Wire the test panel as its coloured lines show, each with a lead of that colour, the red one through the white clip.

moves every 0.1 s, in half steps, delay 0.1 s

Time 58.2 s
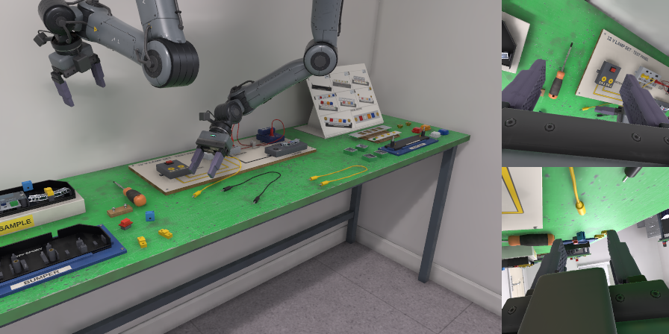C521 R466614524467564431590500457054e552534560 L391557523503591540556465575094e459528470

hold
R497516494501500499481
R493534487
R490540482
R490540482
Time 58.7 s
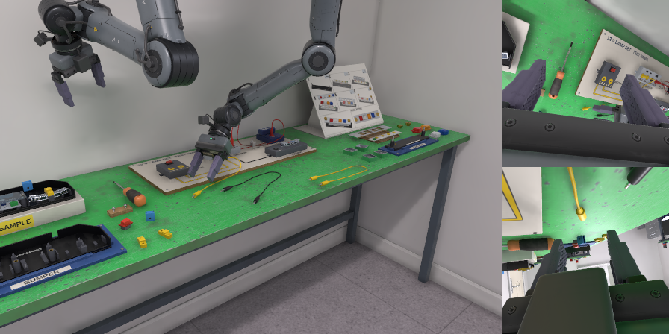C521 R465617522468565431590499457054e549534559 L391557523502591540556465575094e459528470

R493536487
R496528493
R499520499
R500512500500498500466
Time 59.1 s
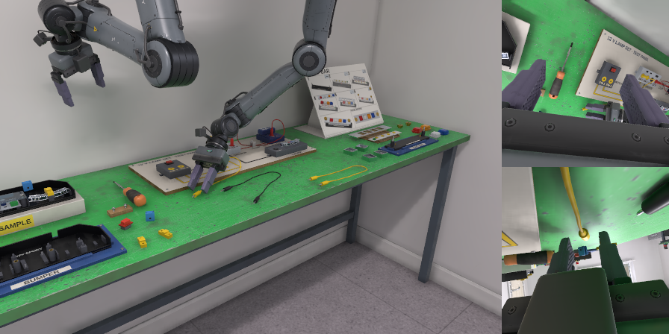C521 R463626519468565431590500457035e542534558 L391557523502591540556465575094e459528470

hold
hold
hold
R501498499501500501500
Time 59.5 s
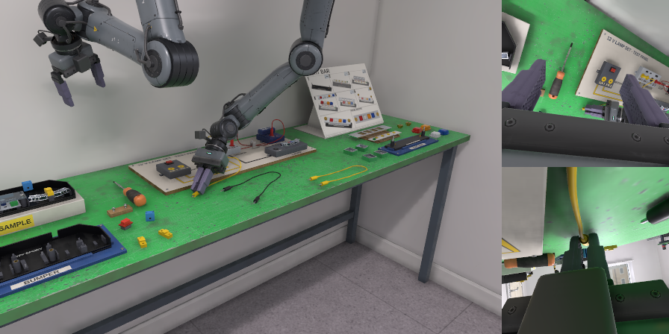C521 R463626520468564430591500458010e541533559 L391557523502591540556465575094e459528470

R499474501504500507500
R494444506510500515500
R490430516520498528500e585498499
R486426520529496539500
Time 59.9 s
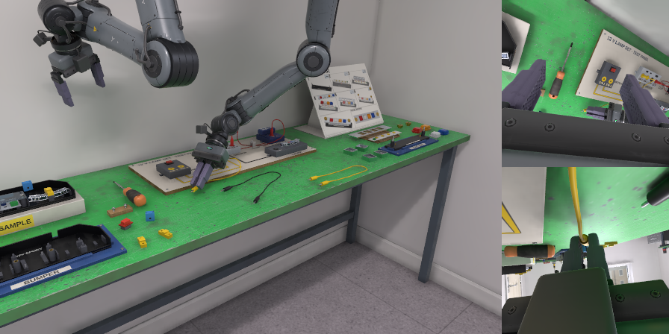C521 R462618521463566435590510459010e553534558 L391557523503591540556465575094e459528470

R483438526536494543500
R482456527540492542500
R481468529544492538500
R482474530550492535500
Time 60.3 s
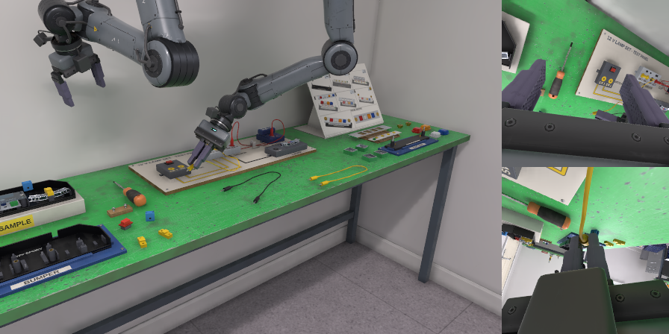C521 R459607526447568449585544470010e566532557 L391557523503591540556465575094e459528470

R483480531553492529500
R485486533555492523500e530492498
R485488533557492519500e518496501
R486490534558490515500
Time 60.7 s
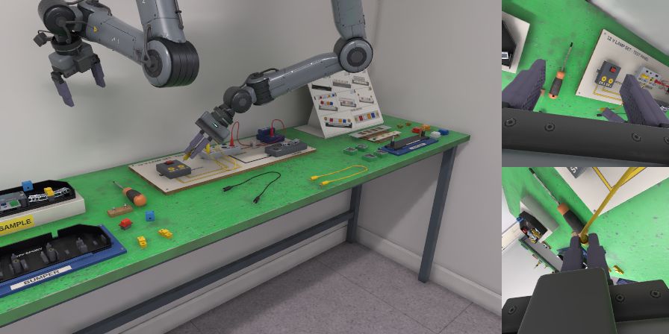C521 R455602534433570476572569503010e575530556 L391557523503591540556465575094e459528470

R486492534558490506500
R486494534561490501500
R485496536561488495500
R488500536559488491500
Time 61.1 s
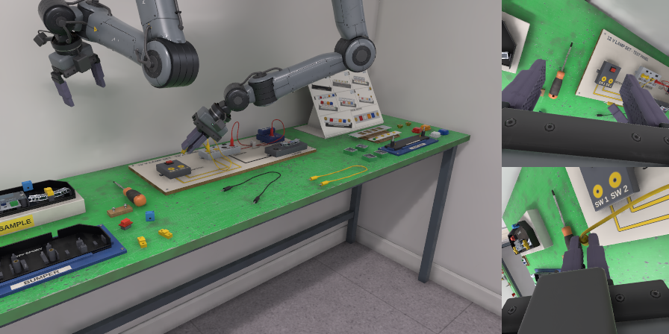C521 R453600540431573499568565535010e574530555 L391557523503591540556465575094e459528470

R488502536556488485500e452512503
R489508534555486478500
R485518536552486472500
R486528534548486471500
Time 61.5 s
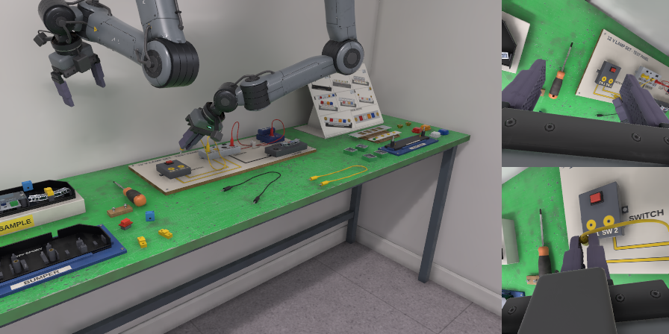C521 R450601548439575524568535564010e565533556 L391557523502591540556465575094e459528470

R488538527536488474500
R490544521525492480500
R494528511514496489500
hold
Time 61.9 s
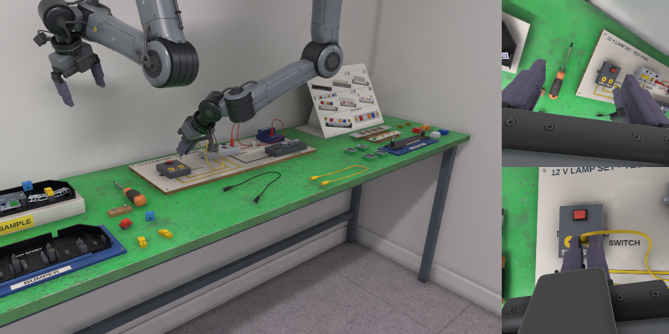C521 R447609554450576541565502576010e551535554 L391557523502591540556465575094e459528470

hold
R501512501
R500524500
R500522500
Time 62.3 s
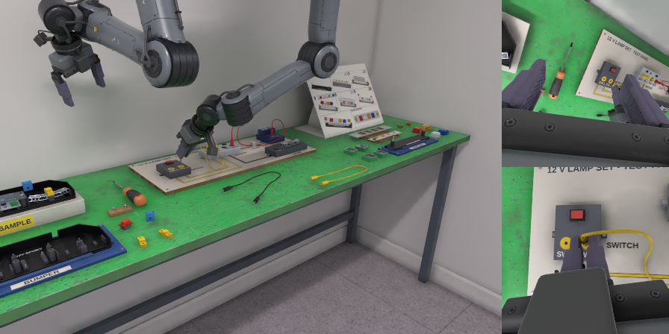C521 R447611554451577542565499576010e549535553 L391557523503591540556465575094e459528470

R500516500
R500514500
R501516499
R503518497499500499500
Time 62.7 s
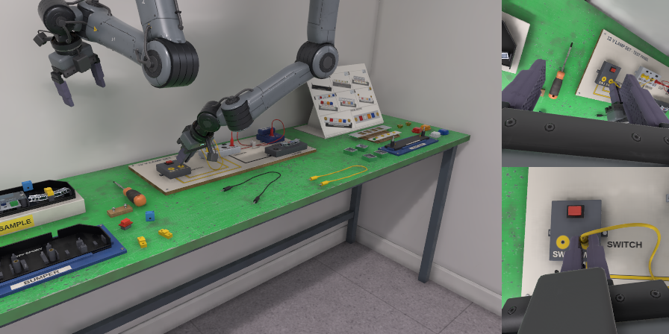C521 R447615554451576542565500576010e548535552 L391557523502591540556465575094e459528470

R506518497
R507520496e496500501
R508522494
R508520494
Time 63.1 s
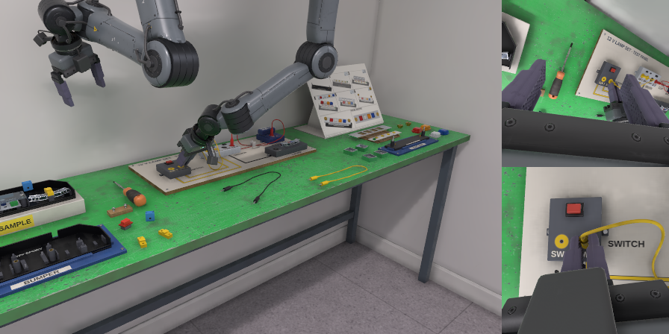C521 R447617554450576543565500576010e547535551 L391557523502591540556465575094e459528470

R510520493
R510522493
hold
R507516496
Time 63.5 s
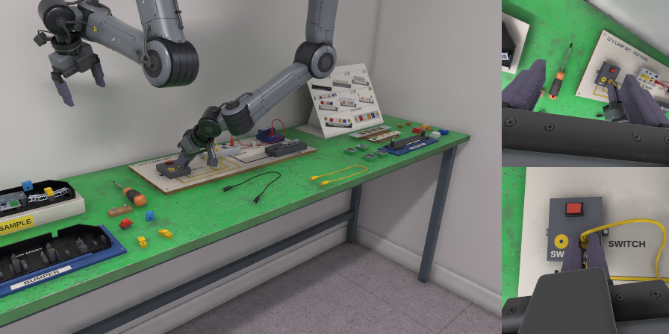C521 R447617554450575544566500576010e547535551 L391557523502591540556465575094e459528470

R506508497
R503504500
R501500501
R501498501
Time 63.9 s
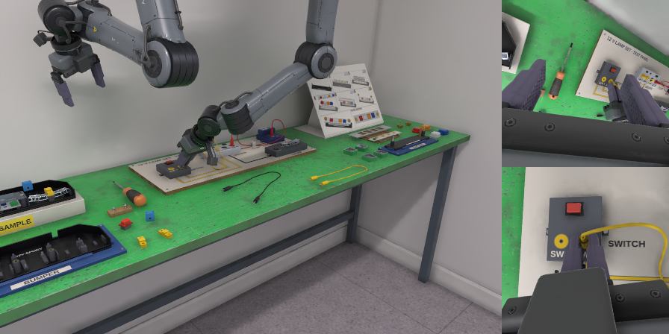C521 R447617554451576542565500576010e547535551 L391557523502591540556465575094e459529470

hold
hold
hold
hold
